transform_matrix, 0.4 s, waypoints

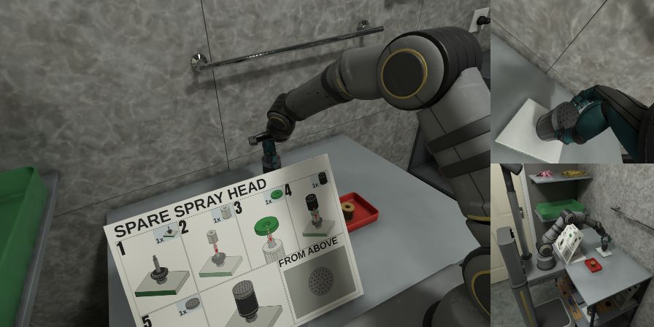R 625 37 125, 0 1 -100, 98 -22 0, 46, tips 13 11 105, 18 70 105, 3 69 105. Base. Camera 4 336 575, 79 -28 -55, -40 -91 -10
matrix: 0.221 0.975 0.002 0.625 0.975 -0.221 0.007 0.037 0.007 0.000 -1.000 0.125; gripper: 0.046; thumb: 0.013 0.011 0.105; index: 0.018 0.070 0.105; middle: 0.003 0.069 0.105
base: 0.000 0.000 0.000

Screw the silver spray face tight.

matrix: 0.292 0.956 0.001 0.625 0.956 -0.292 0.003 0.036 0.003 0.000 -1.000 0.128; gripper: 0.032; thumb: 0.013 0.020 0.104; index: 0.017 0.061 0.104; middle: 0.003 0.065 0.104
